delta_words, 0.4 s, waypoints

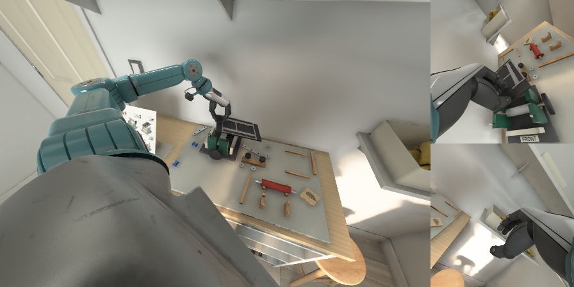R 509 320 -45, 21 88 42, 39 -47 79, 40, tips 15 19 124, 24 74 126, 6 74 125. L 19 386 506, 0 100 0, -100 0 0, 10, tips 15 -34 124, 24 -59 126, 6 -60 126. Base. Head 51 47. Camera 1502, 0 73 68, 100 0 0

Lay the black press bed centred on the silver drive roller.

R right 0 tipaway 0 close 1t500499500i500500500m500499500 L left 64 up 7 away 72 cw 16 close 10t504481493i496517493m499513493 B500500500
